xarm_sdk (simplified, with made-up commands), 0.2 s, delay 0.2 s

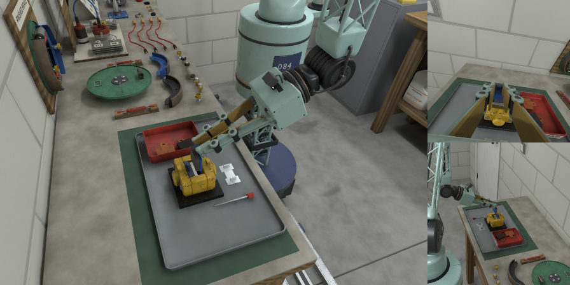R 543 -480 167, -2 -89 -46, -100 1 2, 21. Base. Camera 1028 -633 637, -69 25 -68, 34 94 1
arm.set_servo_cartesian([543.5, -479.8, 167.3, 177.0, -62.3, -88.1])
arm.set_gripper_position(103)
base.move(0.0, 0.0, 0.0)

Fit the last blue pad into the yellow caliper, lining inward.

arm.set_servo_cartesian([524.7, -470.5, 150.3, 179.7, -60.1, -90.1])
arm.set_gripper_position(0)
